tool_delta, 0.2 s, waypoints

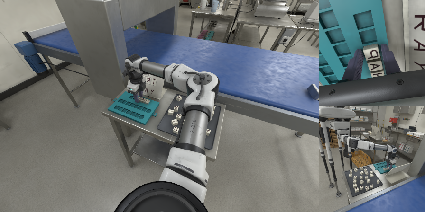R -120 530 581, 0 100 1, 44 0 90, 35. Base. Head 2 46. Camera 559, 0 72 70, 100 0 0

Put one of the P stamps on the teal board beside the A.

R500500500500500500505 B500500500
